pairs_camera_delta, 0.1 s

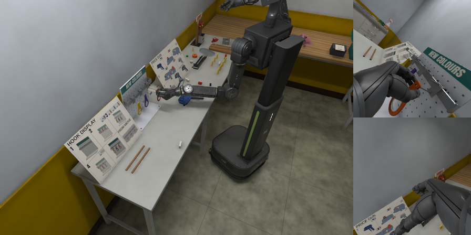R 329 -765 1629, -79 59 18, -30 -62 73, 81, tips 13 -10 103, 18 89 104, 3 90 105, -11 90 102, -24 88 86. L -124 -179 1560, -91 -26 32, 41 -62 67, 14, tips 13 -26 104, 20 -52 106, 5 -53 105, -8 -36 47, -19 -35 43. Base. Camera 1154, 0 -71 -70

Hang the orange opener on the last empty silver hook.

R: position x=+0 y=+0 z=+0 | L: position x=-1 y=+0 z=+0 rotation rx=+0.0 ry=-0.7 rz=+0.7 grip=-14 thumb thumb_x=+0 thumb_y=-11 thumb_z=-3 index index_x=-1 index_y=+5 index_z=-1 middle middle_x=+0 middle_y=+6 middle_z=-3 ring ring_x=+0 ring_y=+0 ring_z=+0 little little_x=+0 little_y=+0 little_z=+0 | base forward=+0 left=+0 turn_left=+0.0
